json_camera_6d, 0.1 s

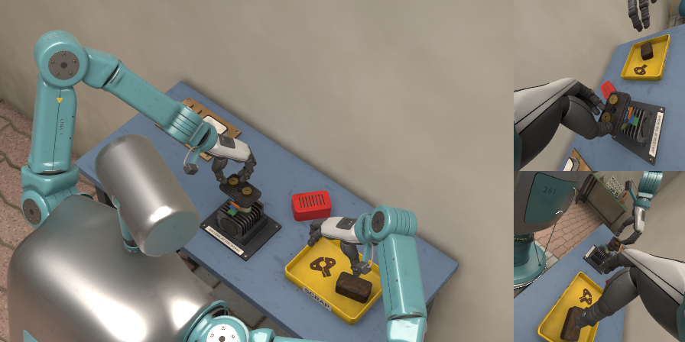R 161 176 1780, -2 62 78, -76 -52 40, 96, tips 15 -11 123, 21 104 124, 4 104 125. L -53 15 1916, -2 62 78, -97 19 -17, 27, tips 15 -26 124, 21 -67 125, 4 -67 126. Base. Camera 1680, 1 -63 -78
{"right": {"position": [0.161, 0.176, 1.780], "rotation": [-0.654, 0.584, -0.480, -0.756, -0.519, 0.399], "gripper": 0.096, "thumb": [0.015, -0.011, 0.123], "index": [0.021, 0.104, 0.124], "middle": [0.004, 0.104, 0.125]}, "left": {"position": [-0.053, 0.015, 1.916], "rotation": [0.252, 0.759, -0.600, -0.968, 0.187, -0.170], "gripper": 0.027, "thumb": [0.015, -0.026, 0.124], "index": [0.021, -0.067, 0.125], "middle": [0.004, -0.067, 0.126]}, "base": [0.000, 0.000, 0.000]}

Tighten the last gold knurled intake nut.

{"right": {"position": [0.162, 0.176, 1.780], "rotation": [-0.654, 0.584, -0.480, -0.756, -0.520, 0.398], "gripper": 0.096, "thumb": [0.016, -0.011, 0.123], "index": [0.021, 0.104, 0.124], "middle": [0.004, 0.105, 0.125]}, "left": {"position": [-0.051, 0.015, 1.916], "rotation": [0.527, 0.666, -0.528, -0.850, 0.404, -0.339], "gripper": 0.027, "thumb": [0.016, -0.025, 0.125], "index": [0.021, -0.068, 0.125], "middle": [0.004, -0.068, 0.125]}, "base": [0.000, 0.000, 0.000]}
